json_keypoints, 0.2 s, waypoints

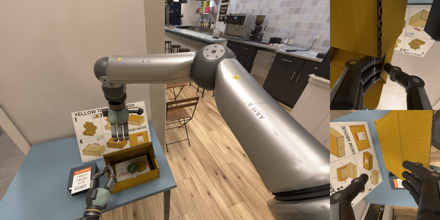R 652 -19 302, 21 4 -98, -97 15 -20, 69, tips 0 -44 145, 23 43 147, 0 43 147, -23 43 147. L 594 83 135, 93 -35 11, 35 94 3, 0, tips 0 6 141, 23 -9 145, 0 -9 145, -23 -9 145. Base. Camera 136 -31 733, 77 -29 -56, -35 -94 0
{"right": {"points": [626.8, -23.4, 419.3, 695.2, -25.5, 311.2, 609.3, -12.2, 293.0], "thumb": [0.0, -43.7, 144.7], "index": [23.0, 42.8, 146.9], "middle": [0.0, 42.8, 147.0], "ring": [-23.0, 42.8, 146.9]}, "left": {"points": [481.7, 124.6, 122.5, 597.0, 92.2, 135.7, 590.1, 73.5, 135.1], "thumb": [0.0, 6.0, 141.4], "index": [23.0, -8.7, 145.3], "middle": [0.0, -8.7, 145.5], "ring": [-23.0, -8.9, 145.3]}, "base": [0.0, 0.0, 0.000]}

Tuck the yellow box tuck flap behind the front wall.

{"right": {"points": [634.4, 2.9, 405.0, 703.4, 1.2, 295.3, 606.5, 5.8, 278.4], "thumb": [0.0, -49.0, 144.6], "index": [23.0, 47.4, 146.8], "middle": [0.0, 47.4, 146.8], "ring": [-23.0, 47.3, 146.8]}, "left": {"points": [482.0, 124.8, 122.1, 597.1, 92.3, 135.4, 590.2, 73.6, 134.7], "thumb": [0.0, -5.2, 136.2], "index": [23.0, 0.4, 141.1], "middle": [0.0, 2.2, 140.5], "ring": [-23.0, 2.0, 140.3]}, "base": [0.0, -0.1, 0.000]}
